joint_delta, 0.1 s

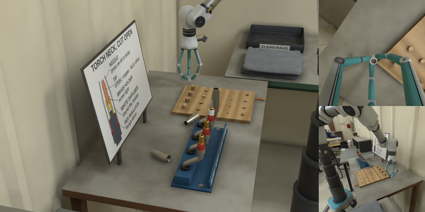R joints 53 94 -96 100 83 -48 -63, 295 -653 47, 0 0 -100, 31 95 0, 14, tips 0 -9 199, 15 8 199, -13 7 200. Torso joints 502. Base. Camera 831 1052 869, -20 -86 -48, -97 24 -2

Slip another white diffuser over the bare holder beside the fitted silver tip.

R500500501499502499498486t500509497i485492495m515494495 B500500500
